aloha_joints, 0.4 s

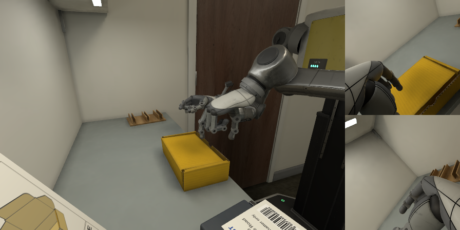R joints 4 17 -29 112 -49 -50 145, 628 -183 139, 87 47 -17, 48 -88 4, 16, tips 15 28 134, 17 73 135, 6 48 80, -11 43 71. L joints 60 44 -71 119 32 -72 78, 622 39 119, 3 -11 -99, -97 25 -6, 46, tips 12 -8 134, 16 -95 135, 7 -47 80, -11 -44 71. Torso joints 764. Base. Camera 892 441 343, -30 -90 -32, -95 32 -2
[1.044, 0.765, -1.239, 2.073, 0.555, -1.262, 1.367, 0.44, 0.012, -0.008, 0.134, 0.016, -0.095, 0.135, 0.007, -0.047, 0.080, -0.011, -0.044, 0.071, 0.063, 0.304, -0.514, 1.960, -0.863, -0.865, 2.531, 0.16, 0.015, 0.028, 0.134, 0.017, 0.073, 0.135, 0.006, 0.048, 0.080, -0.011, 0.043, 0.071, 0.764, 0.000, 0.000, 0.000]

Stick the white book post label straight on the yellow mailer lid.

[1.211, 0.826, -1.365, 2.138, 0.643, -1.309, 1.022, 0.35, 0.013, -0.016, 0.134, 0.017, -0.086, 0.135, 0.007, -0.047, 0.079, -0.011, -0.044, 0.071, 0.367, 0.527, -0.657, 2.035, -0.311, -1.133, 2.057, 0.19, 0.014, 0.026, 0.134, 0.016, 0.076, 0.135, 0.006, 0.048, 0.080, -0.011, 0.043, 0.071, 0.764, 0.000, 0.000, 0.000]
